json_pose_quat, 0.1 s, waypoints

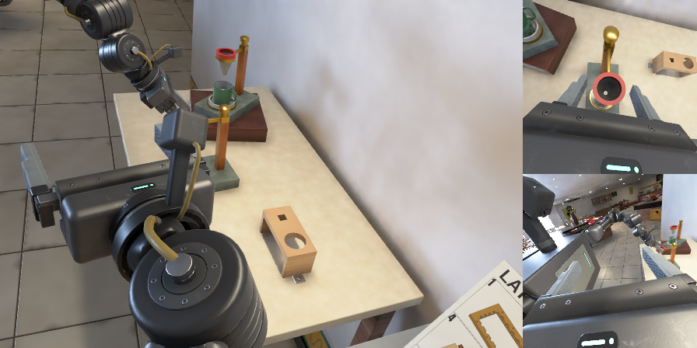R 339 -155 1314, -20 98 -7, 98 19 -5, 110. L 561 385 1008, 67 -5 -74, -8 -100 -1, 76. Base. Camera 323 -519 1567, 36 71 -61, 92 -36 13
{"right": {"position": [0.339, -0.155, 1.314], "rotation": [0.537, -0.477, -0.554, -0.420], "gripper": 0.110}, "left": {"position": [0.561, 0.385, 1.008], "rotation": [0.013, 0.933, -0.041, 0.358], "gripper": 0.076}, "base": [0.000, 0.000, 0.000]}

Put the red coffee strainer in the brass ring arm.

{"right": {"position": [0.339, -0.156, 1.314]}, "left": {"position": [0.560, 0.385, 1.008], "rotation": [0.017, 0.932, -0.044, 0.359]}, "base": [0.000, 0.000, -0.001]}
